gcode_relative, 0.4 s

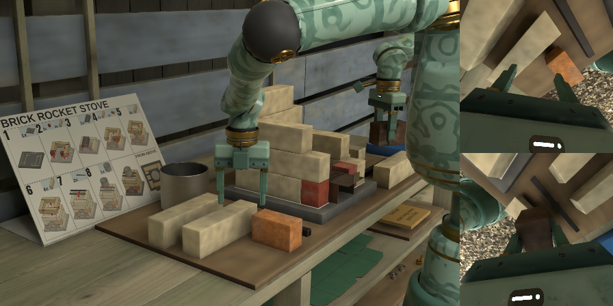R 320 -242 150, 0 1 -100, 85 -52 -1, 49. L 377 344 115, 1 0 -100, -84 -55 0, 76. Base. Camera -296 1232 528, 60 -75 -27, -78 -62 0

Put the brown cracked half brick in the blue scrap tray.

T1 G91 G1 X22.5 Y-92.8 Z-13.2 A0.0 B0.2 C-15.4 S38.6
T2 G91 G1 X-22.7 Y-14.1 Z1.0 A-0.1 B0.3 C16.5 S75.9
